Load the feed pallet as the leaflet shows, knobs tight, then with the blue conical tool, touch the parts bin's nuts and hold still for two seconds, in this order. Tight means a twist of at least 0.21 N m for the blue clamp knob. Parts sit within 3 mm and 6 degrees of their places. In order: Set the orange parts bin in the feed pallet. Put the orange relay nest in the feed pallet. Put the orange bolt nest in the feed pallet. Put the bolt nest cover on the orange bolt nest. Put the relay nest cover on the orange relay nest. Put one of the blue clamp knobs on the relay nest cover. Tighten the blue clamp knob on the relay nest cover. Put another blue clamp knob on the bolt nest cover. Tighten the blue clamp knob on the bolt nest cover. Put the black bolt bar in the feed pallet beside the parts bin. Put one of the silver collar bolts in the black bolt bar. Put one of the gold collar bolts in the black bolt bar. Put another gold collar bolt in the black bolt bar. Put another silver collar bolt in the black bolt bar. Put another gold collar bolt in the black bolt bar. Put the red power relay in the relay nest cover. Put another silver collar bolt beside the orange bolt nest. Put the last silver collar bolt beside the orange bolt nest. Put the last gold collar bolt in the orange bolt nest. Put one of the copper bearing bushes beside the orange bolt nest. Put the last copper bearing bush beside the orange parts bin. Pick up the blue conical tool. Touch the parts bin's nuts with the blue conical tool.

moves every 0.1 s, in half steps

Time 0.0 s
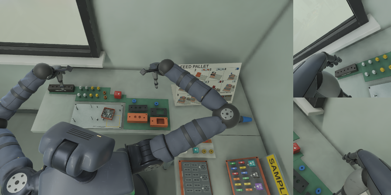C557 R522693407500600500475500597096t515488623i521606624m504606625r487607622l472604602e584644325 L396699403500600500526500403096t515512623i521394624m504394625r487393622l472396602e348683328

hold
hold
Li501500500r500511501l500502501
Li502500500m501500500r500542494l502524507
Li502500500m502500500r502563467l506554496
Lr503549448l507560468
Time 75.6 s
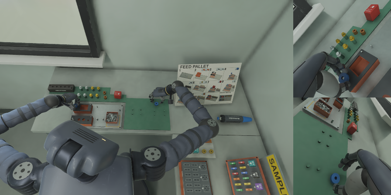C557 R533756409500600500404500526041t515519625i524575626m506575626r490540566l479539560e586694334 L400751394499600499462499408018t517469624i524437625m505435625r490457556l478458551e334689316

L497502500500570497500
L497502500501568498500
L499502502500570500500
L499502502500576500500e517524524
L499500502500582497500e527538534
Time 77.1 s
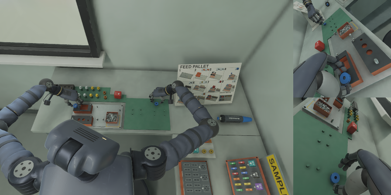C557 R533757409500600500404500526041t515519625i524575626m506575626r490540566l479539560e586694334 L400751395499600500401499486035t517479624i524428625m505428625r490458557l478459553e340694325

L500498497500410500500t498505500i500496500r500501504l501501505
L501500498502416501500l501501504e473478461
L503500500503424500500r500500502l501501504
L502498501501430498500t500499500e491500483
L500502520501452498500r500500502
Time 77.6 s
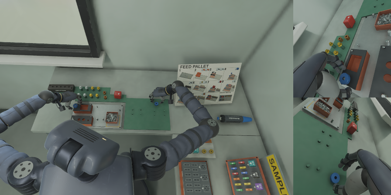C557 R533756409500600500404500526041t515519625i524575626m506575626r490540566l479539560e586694334 L400751394499600500439499421044t515483624i524424625m506424625r490459563l479461559e334691315

L500504546r500500502
L509504553500496500500r500500502
L519502543r500500502
L530500526t501493500
L539498508t504492500
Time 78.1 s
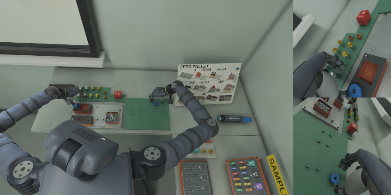C557 R532756409500600500404500526041t515519625i524575626m506575626r490540566l479539560e586694334 L402752405500600500446500416048t510487624i524424625m506424625r490459565l479461559e339693323

L536498487t506493500
L526500470t507497501
L501502463t505501501
L483502464t502503501
L470502474t500505501
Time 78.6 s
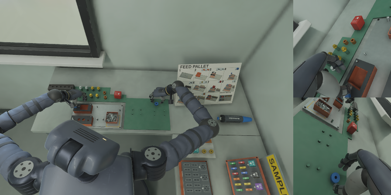C557 R533756409500600500404500526041t515519625i524575626m506575626r490540566l479539560e586694334 L407752399500600500446500416037t520476624i524424625m506424625r490459566l479461559e338694321

L462502490t496507501
L470502499t494507500
L482502504t491506500
Lt490502499
Lt491499499
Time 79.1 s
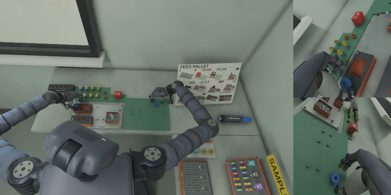C557 R533756409500600500404500526041t515519625i524575626m506575626r490540566l479539560e586694334 L401752397500600500446500416048t516487625i524424625m506424625r490459566l479461559e335693318

hold
Lt497496500
Lt499496500
L502498501t500495500
Lt500495500
Lt501494500
Lt501493499
Lt502493499
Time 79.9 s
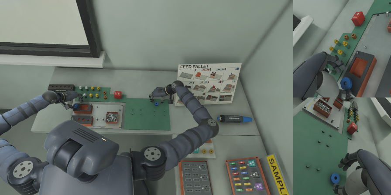C557 R533756409500600500404500526041t515519625i524575626m506575626r490540566l479539560e586694334 L401752397500600500446500416047t512486624i524424625m506424625r490459566l479461559e335693318

L499500507t502492499
L494498521t502492499
L497498533t502491499
L509498540t501489499
L524498534t503488499
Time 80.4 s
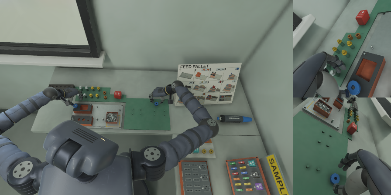C557 R532756409500600500404500526041t515519625i524575626m506575626r490540566l479539560e586694334 L401752404500600500446500416044t511483624i524424625m506424625r490459566l479461559e338694321

L536498518t505489500
L538500497t505494500
L526500480t501502501
L509500469t499506500e490496487
L492500465t499507500e481492475
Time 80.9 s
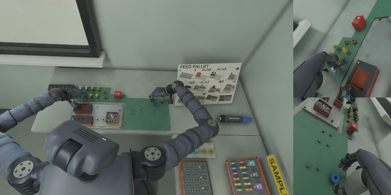C557 R533756409500600500404500526041t515519625i524575626m506575626r490540566l479539560e586694334 L408751401500600500446500416037t516476624i524424625m506424625r490459566l479461559e339694324

L478500470e479492471
L466504481t497509501
L460504499t494511501
L464504520t492510501
L476504537t489505500
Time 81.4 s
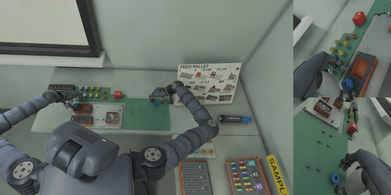C557 R533756408500600500404500526041t515519625i524575626m506575626r490540566l479539560e586694334 L401752399500600500446500416052t518491625i524424625m506424625r490459566l479461559e336693319

L501502541t490497500
L523500536t494493500
L534498519t499493500
L534496499t503493500
L527498478t505495500
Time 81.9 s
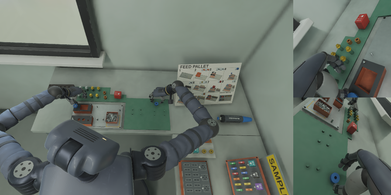C557 R533756409500600500404500526041t515519625i524575626m506575626r490540566l479539560e586694334 L407752404500600500445500416042t509481624i524424625m506424625r490459566l479461559e340694325

L513502467t507499500
L493504461t506502501
L476502466t504506501
L462504480t501510501
L459504501t497512501e488490483
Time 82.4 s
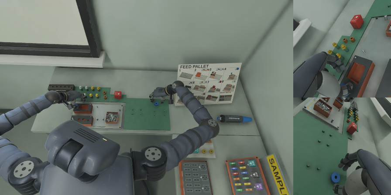C557 R533756408500600500404500526041t515519625i524575626m506575626r490540566l479539560e587694334 L404752397500600500446500416040t522479624i524424625m506424625r490459566l479461559e337694319

L464504520t493511501
L480502535t492505500
L501500541t491498500
L521500535t494493500
L534498519t498489500
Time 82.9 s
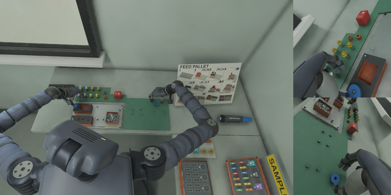C557 R532756409500600500404500526041t515519625i524575626m506575626r490540566l479539560e586694334 L403752405500600500446500416052t507491624i524424625m506424625r490459566l479461559e339693323

L537498501t503488500
L530498481t507490500
L516502467t509496500
L494502462t507500500
L478502467t504504501
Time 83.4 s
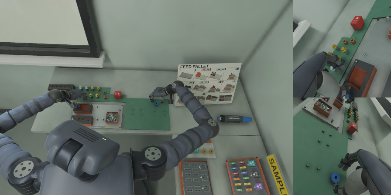C557 R533756409500600500404500526041t515519625i524575626m506575626r490540566l479539560e586694334 L407752399500600500445500416036t518475623i524424625m506424625r490459566l479461559e339694322

L464502482t501507501
L460502502t497508501
L467502522t493509501
L477502535t491506501e506494512
L497500543e516494528
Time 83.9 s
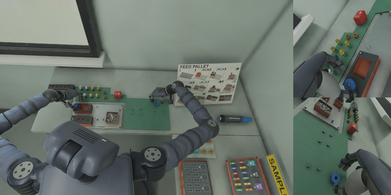C557 R533756408500600500404500526041t515519625i524575626m506575626r490540566l479539560e586694334 L400752401499600500446499416056t520495625i524424625m506424625r490459566l479461559e337693320

L517500539t489491499
L534498524t493485499
L540496504t499484499
R504500498 L536496483t505487500
L518498468t507494500
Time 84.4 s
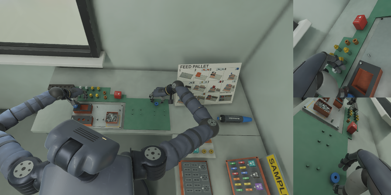C557 R533757409500600500404500526041t515519625i524575626m506575626r490540566l479539560e586694334 L408752402500600500445500416038t510477623i524424625m506424625r490459566l479461559e340693325

R498498499 L493500464t506499500
L475500470t504504501
L464502484t502509502
L464502494t498513502
L473504499t492516502
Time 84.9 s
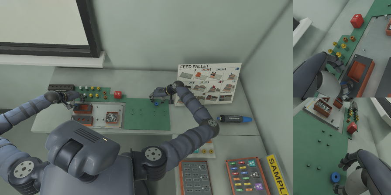C557 R533756408500600500404500527041t515519625i524575626m506575626r490540566l479539560e587694334 L404752397500600500446500416037t525477624i524424625m506424625r490459566l479461559e336693319

L480504502t490515501
R496500502 Lt489509500
Lt491503500
Lt498497500
L504498501t502495500
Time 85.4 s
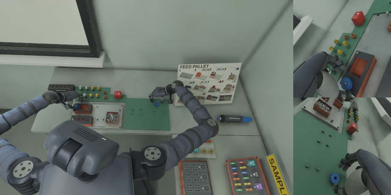C557 R533756409500600500404500526041t515519625i524575626m506575626r490540566l479539560e586694334 L401752397500600500446500416049t512488624i524424625m506424625r490459566l479461559e335693318

Lt503495500
Lt503494500
L503500500t503494500
Lt503493500
Lt503492499
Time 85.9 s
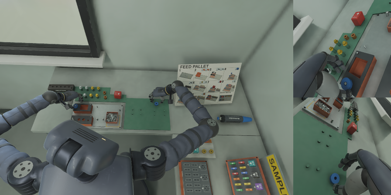C557 R532756409500600500404500526041t515519625i524575626m506575626r490540566l479539560e586694334 L401752397500600500446500416048t513487625i524424625m506424625r490459566l479461559e335693318

Lt504492499
Lt504491499
L502498504
L498498516t504491499
L496498530t504490499
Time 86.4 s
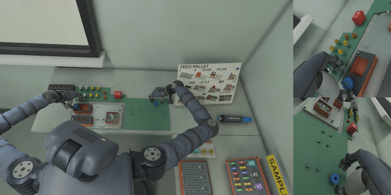C557 R532756409500600500404500526041t515519625i524575626m506575626r490540566l479539560e586694334 L401752399500600500446499416049t517488624i524424625m506424625r490459566l479461559e336693318

L505498539t502488499
R502502501 L519498540t500484499
L536498528t503482499
L543498506t506486499e515500522
L531498484t502498500e505494509
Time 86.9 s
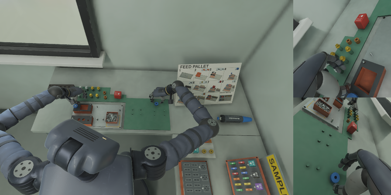C557 R533757409500600500404500527041t515519625i524575626m506575626r490540566l479539560e587694334 L407752405500600500445500416034t517473623i524424625m506424625r490459566l479461559e340694325

L515500471t499507501
L496500466t498509501
L482502468
L470502479t497506500
L463502492t495508500
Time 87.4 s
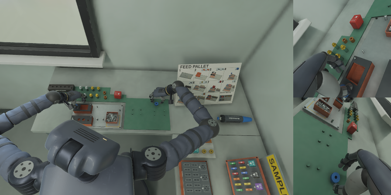C557 R533756409500600500404500526041t515519625i524575626m506575626r490540566l479539560e587694334 L405752397500600500446500416040t520479624i524424625m506424625r490459566l479461559e337693320

L470502499t493509500
Lt492506500
L493500505t492502500
Lt495498500
L500498500t499499500i499504500m500503500
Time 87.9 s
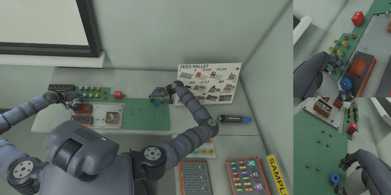C557 R533756409500600500404500526041t515519625i524575626m506575626r490540566l479539560e586694334 L402752397500600500446500416049t512488624i524424625m506424625r490459566l479461559e336692318

L493498489t502498500m500504500
L488498480t503498500i500504500m500504500
L490500484t503497500i500499500m500499500
Lt502490500i500502500m500502500r500500499l500500499
Lt500496500i500503500r500500501l500500501
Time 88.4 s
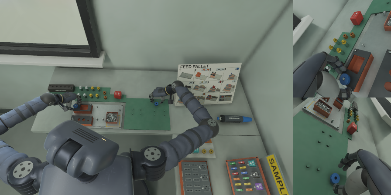C557 R533756409500600500404500526041t515519625i524575626m506575626r490540566l479539560e586694334 L400752394500600500446500416038t515481624i524429625m506428625r490459565l478461559e334692315

Lt500495500i500504500m500504500r500500501l500500501
Lt500496500i500504500m500504500
Li500504500m500504500
Lt500496500i500504500m500504500
Lt500496500i500504500m500504500
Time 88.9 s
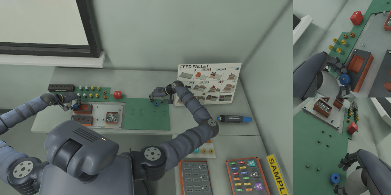C557 R533756409500600500404500526041t515519625i524575626m506575626r490540566l479539560e586694334 L400752394500600500446500416026t515476624i524435625m506434625r490459566l478461560e334692315

Lt500496500i500504500m500504500
Lt500498500i500504500m500504500
Lt500501500i500504500m500501500
Lt500488497i499504498m500504498r500500499l501500499
Lt502476493i498509497m500509496r500500497l501500497
Lt503468488i498513495m500513494
Lr500500497l501500497
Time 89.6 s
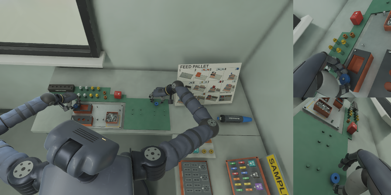C557 R533756409500600500404500526041t515519625i524575626m506575626r490540566l479539560e586694334 L400752394500600500446500416020t516472624i524438625m506437624r490459564l479461558e334692315

L502500501500506500500i498515495m499514494r500500497l501499497
L503500500500530500500
L503500500500558500500r500500497l500500498
L502500501500572500500i497515494l500500498
L500500500500578500500r500499497l500500498
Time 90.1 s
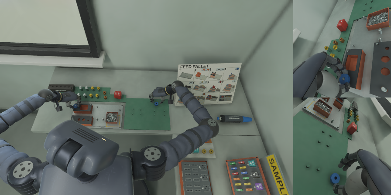C557 R533756409500600500404500526041t515519625i524575626m506575626r490540566l479539560e586694334 L400752394499600500419500441019t516472624i525439625m505438624r490460560l479460554e335692317

L502500501500578500500
L502500501498578499500t502470489r500499498l500499498
L500500503500580500500
L500500503500578500500e544502555
L502498501500552500500m500512495r500499499l500499499
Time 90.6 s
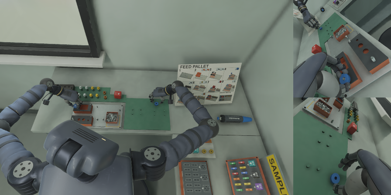C557 R533756409500600500404500526041t515519625i524575626m506575626r490540566l479539560e586694334 L400752394500600500401500512018t516472624i525439625m505438624r490459557l478459551e344696330

L502498501499520502500
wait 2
Lt500481494i497509497m500508497
Lt500497499i500502499m500501499
Lt500501500i500499500m500499500
L500498503t500502500i501498500m500498500
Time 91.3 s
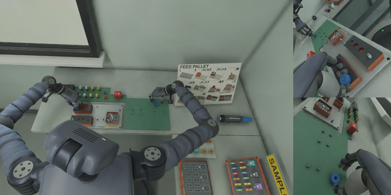C557 R533756409500600500404500526041t515519625i524575626m506575626r490540566l479539560e586694334 L400752394500600500402500520022t517475624i525438625m506437625r490458556l478458551e346696332

Lt500502500i500497500m500497500
Lt499504500i500493500m500494500r500501502l500501501
Li499493500r500503503
Lt499500500m500496500r500501506l500501504
Lr500501504
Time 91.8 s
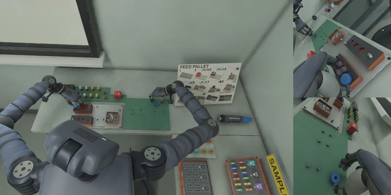C557 R533756409500600500404500526041t515519625i524575626m506575626r490540566l479539560e586694334 L400752395500600500402500520033t516479624i524430625m506431625r490460560l478460553e346696332

Lt499498500i499500500r500500503l501501506
L501502498500484500500r500500502
L500502500500444500500r500500502l501501503
L498502499500412500500r500500502
L497500498503408500500r500500502l500500501e455482441
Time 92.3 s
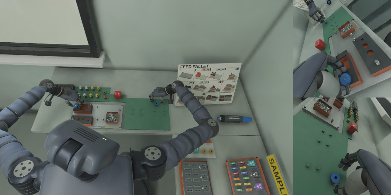C557 R533756409500600500404500526041t515519625i524575626m506575626r490540566l479539560e586694334 L400752395499600499401499483032t515477624i524430625m506430625r491460564l479461559e340695325

L500498497503414500500
L501498498501420498500
L501500498500424500500
L500500500500430500500t500496500i500503500m500502501e492506484
L500498500501456498500t500495500i500504500m500504501
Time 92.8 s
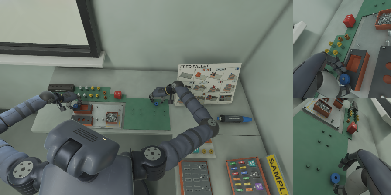C557 R533756409500600500404500526041t515519625i524575626m506575626r490540566l479539560e586694334 L400752394499600500439499420030t515476624i524431625m506430625r490460565l479461559e334692316

L500498500501484498500t500495500i500504500m500504500
L500498503500496500500t500501500i500504500m500506500
Lt500501500i500504500m500505500
Li500505500m500505500
Li500505500m500501499
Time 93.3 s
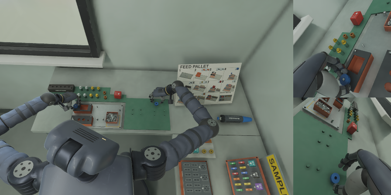C557 R533756409500600500404500526041t515519625i524575626m506575626r490540566l479539560e586694334 L400752395500600500446500416023t515476625i524438625m506437626r490460565l479461559e334693315

Li500505500
Lt500493499i500502500m500503499
Lt501482495i499506497m500509497r500500498l500500498
L500500497t502475492i498510495m500512495r500500497l501500497
Li498510496
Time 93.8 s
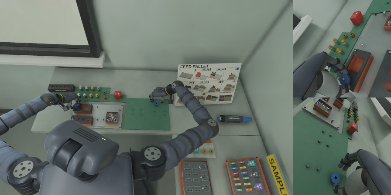C557 R533756409500600500404500526041t515519625i524575626m506575626r490540566l479539560e586694334 L400752394500600500446500416019t515473624i524439625m506438625r491460563l479461557e334693315

L500500500500504500500m500512495r500500497l501499497
L500500500500528500500t502477493i498511497r500500497
L501500498500556500500t502476492i498512496m499513495l500500498
L501500498500570500500r499500497l500500498
L500500500500576500500t501475492l500500498
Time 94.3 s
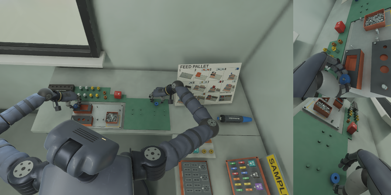C557 R533756409500600500404500526041t515519625i524575626m506575626r490540566l479539560e586694334 L400752394500600500416500446019t517473624i524440625m506439625r490460559l479460554e335693317

L500500500500578500500t501474491i497512495r500499498l500499498
L500500500500580500500t501472490i497514495m500513494r500499498l500499498
L500500500500580500500t501469488i497515494m500515493r500499499
L500500500500578500500r500499499l500499499
L500500500500556500500t499469488r500498499
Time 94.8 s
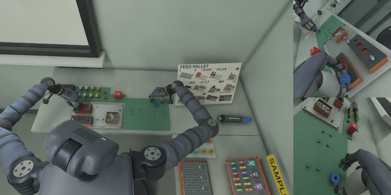C557 R533756409500600500404500526041t515519625i524575626m506575626r490540566l479539560e586694334 L400752394500600500401500515019t519473624i523439625m507440625r490459557l478459551e344697329

Li498516494
hold
L500500500499502502500t496469488m498513494
hold
hold
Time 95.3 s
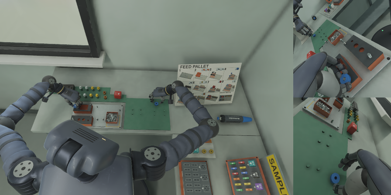C557 R533756409500600500404500526041t515519625i524575626m506575626r490540566l479539560e586694334 L400752394500600500402500521018t519473624i524439625m505440625r490457556l478458551e347697332

Lt498473491i497514495m500512495
Lt498487497i499506498m501505498
L499498502t500501500i501500500m501500500
Lt500501500i500498500m500498500
Lt500502500i500497500m499497500
Lt499503500i500497500m499497500
Lt498505500i500493500m500492500r500502502l500501501
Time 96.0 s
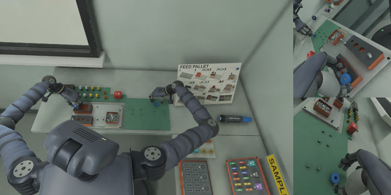C557 R533756409500600500404500526041t515519625i524575626m506575626r490540566l479539560e586694334 L400752394500600500402500521025t520476625i524435626m505437626r490457556l478458551e347697332

Lt497502500m501493500r500502506l500501503
Lt497499500l500501503
Ll501502505
Lt498499500r500500502l500501503
Lr500500502l500500503
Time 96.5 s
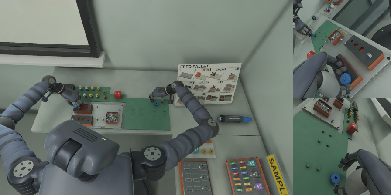C557 R533756409500600500404500526041t515519625i524575626m506575626r490540566l479539560e586694334 L400752394500600500402500521033t516477625i524429626m506430626r490460562l478461556e347697332

L501502498500498500500r500500502l500500502
L501502498500468500500r500500502e479492478
L500500500502426501500r500500502l501500501
L498498499502408501500t500499500l501500501
L498498496501410498500
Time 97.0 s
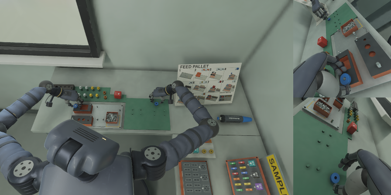C557 R533756409500600500404500526041t515519625i524575626m506575626r490540566l479539560e586694334 L400752395499600500403499476033t515477625i524429626m506430626r490460565l479461559e339696323

L498500499501416498500e466478453
L502500501501422498500
L503500500500426500500
L501500498500438500500t500494500i499506500m501505500e494510485
L500496500501466498500
